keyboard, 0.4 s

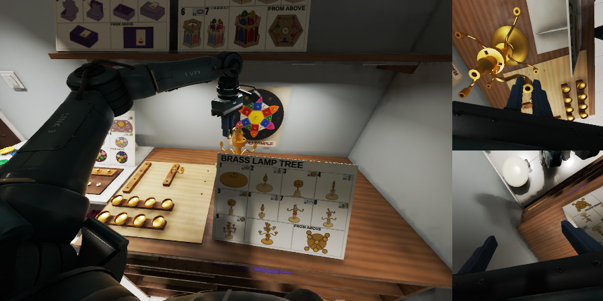R 498 138 32, 0 100 -1, -91 0 42, 110. L 5 253 477, 0 100 1, -58 0 -81, 15. Base. Head 25 35. Camera 554, 0 57 82, 100 0 0

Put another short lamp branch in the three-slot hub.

L> f8 w1 x15
